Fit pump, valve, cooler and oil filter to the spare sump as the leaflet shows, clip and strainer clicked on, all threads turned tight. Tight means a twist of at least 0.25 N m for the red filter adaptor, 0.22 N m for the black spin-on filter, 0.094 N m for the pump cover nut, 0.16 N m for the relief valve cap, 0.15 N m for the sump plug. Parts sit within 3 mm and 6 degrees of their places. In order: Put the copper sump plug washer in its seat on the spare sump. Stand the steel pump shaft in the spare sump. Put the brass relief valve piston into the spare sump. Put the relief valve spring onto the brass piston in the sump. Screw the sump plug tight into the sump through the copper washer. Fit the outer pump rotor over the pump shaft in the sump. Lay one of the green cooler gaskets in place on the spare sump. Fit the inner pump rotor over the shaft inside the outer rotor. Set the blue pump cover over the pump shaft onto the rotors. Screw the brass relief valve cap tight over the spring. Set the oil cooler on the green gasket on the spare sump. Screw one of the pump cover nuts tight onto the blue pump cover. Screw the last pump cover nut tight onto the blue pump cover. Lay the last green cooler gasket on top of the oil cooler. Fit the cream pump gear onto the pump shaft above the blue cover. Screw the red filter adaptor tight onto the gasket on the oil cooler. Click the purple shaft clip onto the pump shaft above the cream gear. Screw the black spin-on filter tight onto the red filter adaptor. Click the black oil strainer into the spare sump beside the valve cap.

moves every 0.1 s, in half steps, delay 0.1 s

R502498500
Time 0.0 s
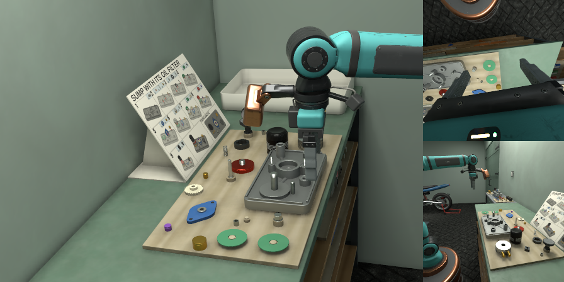C524 R538635510500600500476500403110

E507510
E525534
E551568
E575601
E591622
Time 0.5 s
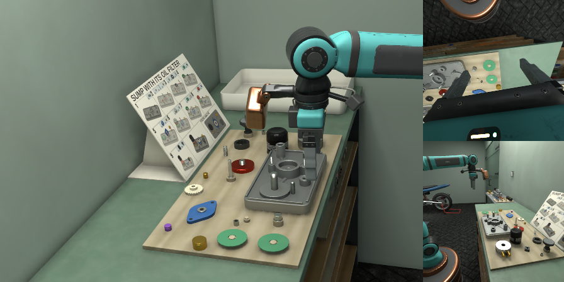C524 R538635509500600500476500403110

E593627
E583612
E560581
hold
hold
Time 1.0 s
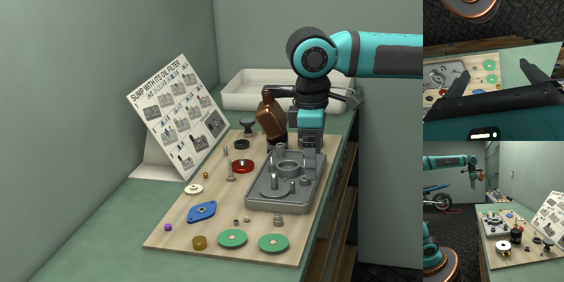C524 R538635509500600500476500403110

hold
hold
hold
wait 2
R500482508500500502460
R495468520501498504460
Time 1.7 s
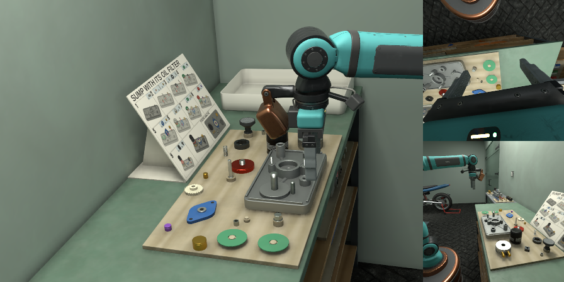C524 R538635509500600500476500403110

R485460547502496508460
R473462574503494512460
R461472604504490516476
R451482628505488521500
R445490643505486525500
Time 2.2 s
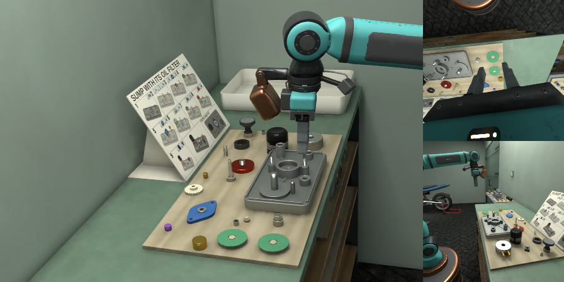C524 R534629521494600501480500402038

R442496650505484527500
R440496653505482530500
R439496655505482532500
R441496653504482532500
R441496651503484530500
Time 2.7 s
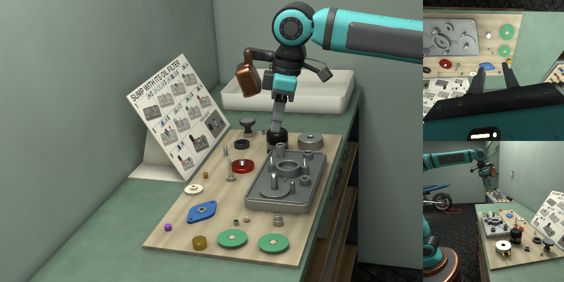C524 R522628549476597501491499400038

R447496641504486526500
R451496627503488522500
R460496608503492518500
R468498589502494514500
R476498566502496510500
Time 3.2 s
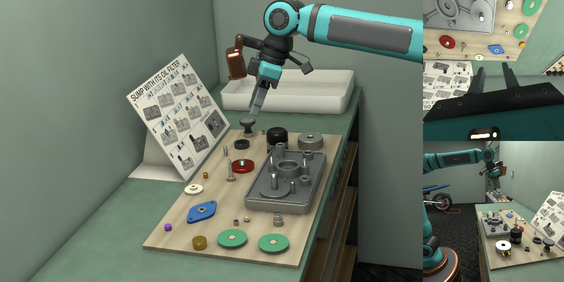C524 R512628573462592500499499400038

R484498548
R490498528
hold
hold
hold
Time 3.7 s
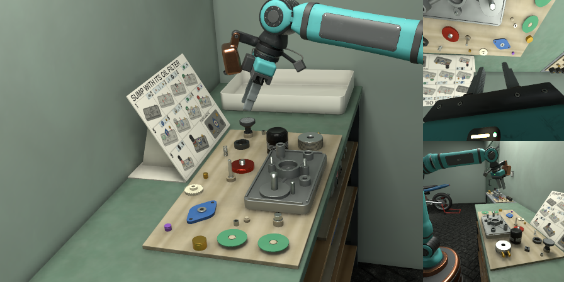C524 R509628582458591500501500400038

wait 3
R502496498
R504496496
hold
hold
R502496498
hold
hold
R512498518500510500492
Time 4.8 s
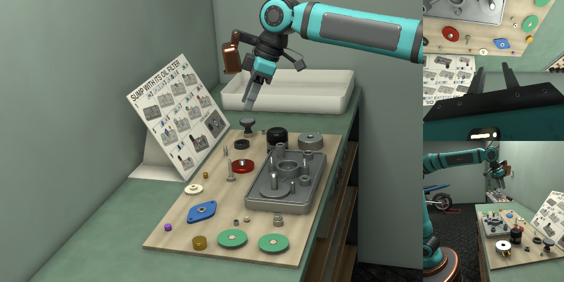C524 R509628582458591500501500400038

R526498538500524498500
R544500568498544494500
R557500588498564492500
R567506607497586488500
R574510615496602487500
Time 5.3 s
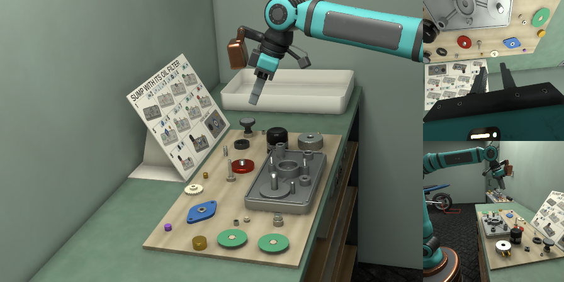C524 R515628592462592508478499402030

R577518615494614487500
R576522611492620486500
R573530603490622488500
R568536597488624489500
R565542588486624491500
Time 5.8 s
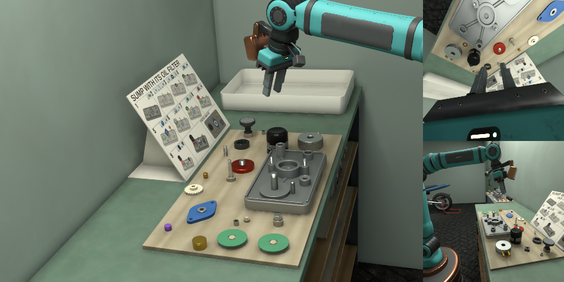C524 R529632614482596524417499444030

R562548581485624494500
R558556574486622497500
R554564567486622499500
R548572561486622502500
R544580555484622504500
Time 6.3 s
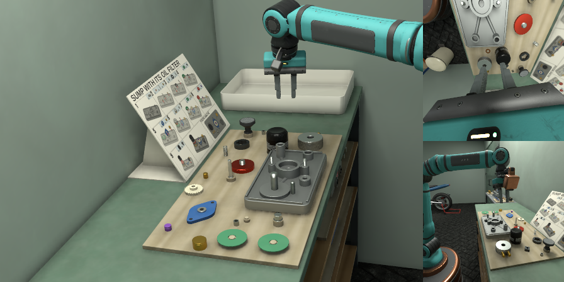C524 R539641628501598520401499514030

R538588549485622507500
R532596542487622509500
R527604534490622510500
R521612530492620511500
R517618522495612511500
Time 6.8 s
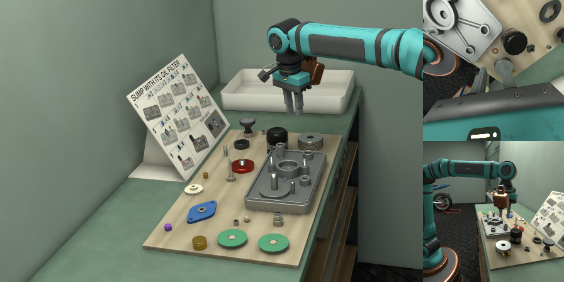C524 R546661638507600505449500586030

R514618518496602512500
R507608511499584510500
R505596507501568508500
R502576502500546506500
R502556500500528504500
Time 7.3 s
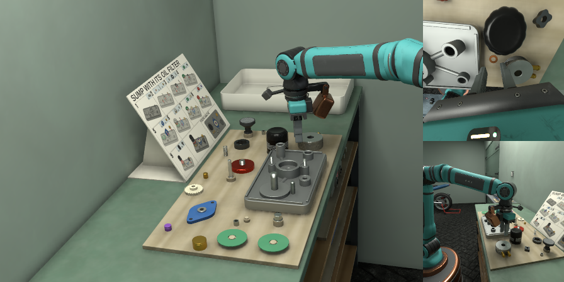C524 R548682642501600500507500600030

R502532498
hold
R502504498
hold
hold
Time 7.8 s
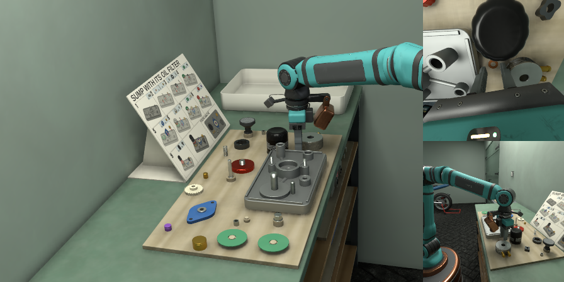C524 R548688642500600500516500599030

hold
R497496496500512500500
R495496495500524500500
R495496495500530500500
R495498495500528500500
R497498497500520500500
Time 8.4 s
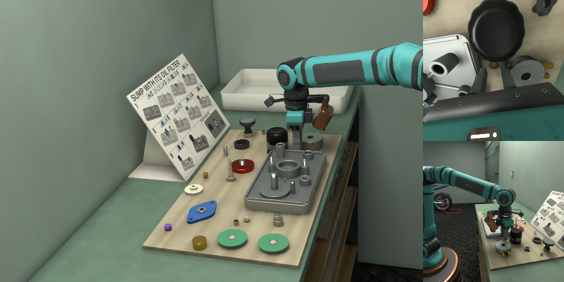C524 R547688642500600500527500596030

hold
hold
hold
hold
R502508499
R504520499
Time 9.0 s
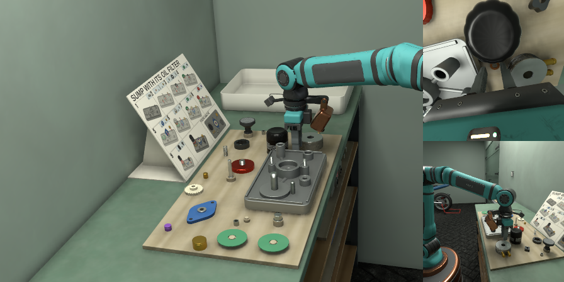C524 R547689641500600499533500594030

R504528499
R502528499
R501522497
R501514497
R501508497
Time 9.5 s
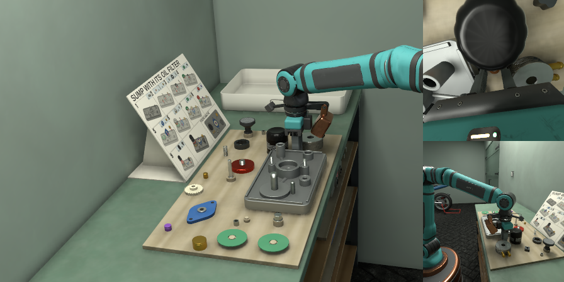C524 R547694642500600499533501594030

R501502497500500500470
hold
R501500497500500500500
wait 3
R501482497
R501460496
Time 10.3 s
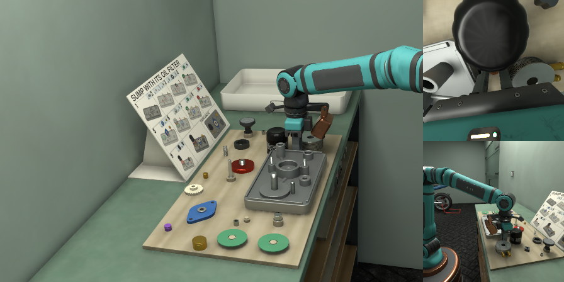C524 R547694642500600500533500594023

R500430489
R500406477
R500392451
R498390422
R496404391
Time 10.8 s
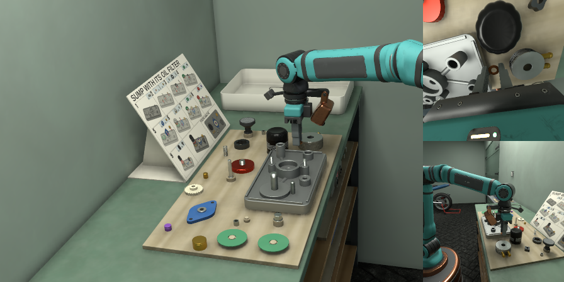C524 R547680638500600500533500594023

R495426366
R494454350
R493476341
R494490337
R492498339
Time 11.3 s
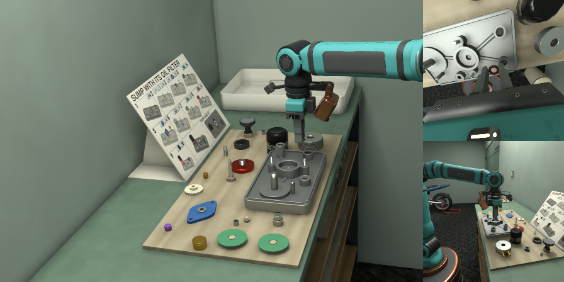C524 R545669612500600500533500594023

R494510351
R495522370
R497540401
R500550432
R499552462
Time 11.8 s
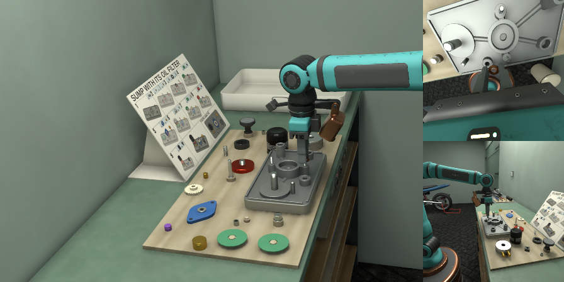C524 R544672587500600500533500594023

R502544480
R501528491
R502516495
R501506497
hold
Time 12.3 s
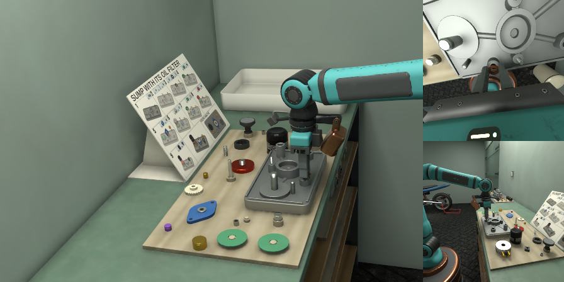C524 R544680583500600500533500594023

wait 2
R502498499
R502500499
R502502499
R502506499
R502506499
R502508499
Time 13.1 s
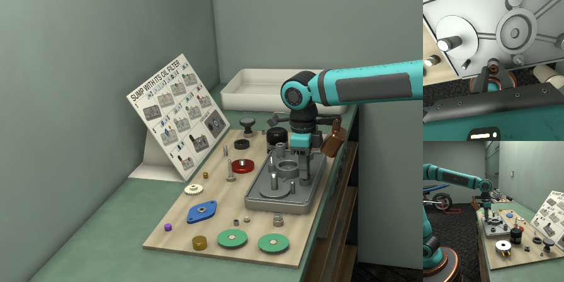C524 R544681583500600500533500594023

hold
hold
hold
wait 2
R499498498
R495496498499500498500
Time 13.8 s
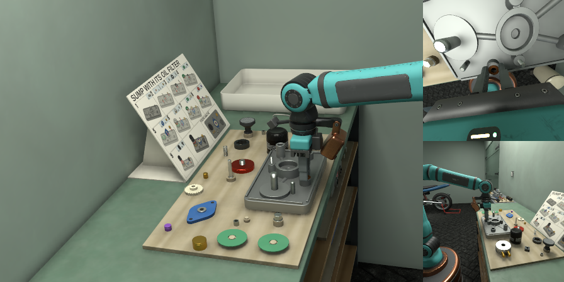C524 R544682583500600500533500594023

hold
R496498499
hold
hold
hold
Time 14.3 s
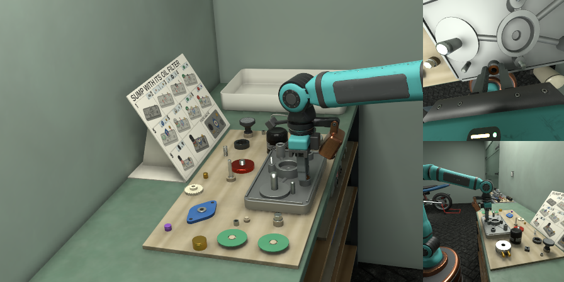C524 R543682583501600499533500594023

R502498499500500500510
hold
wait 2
R501494497
R498478501
R489460506
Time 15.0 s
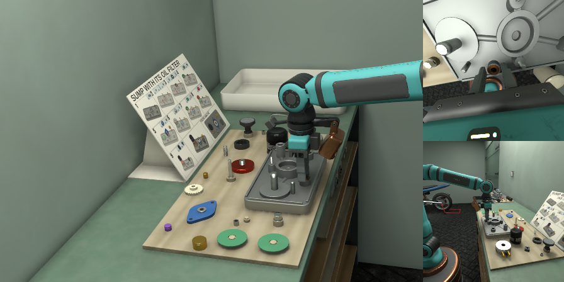C524 R543682583501600499533500594033

R465446521
R435444538
R402452558501500502500
R377466573501500502493
R363480580
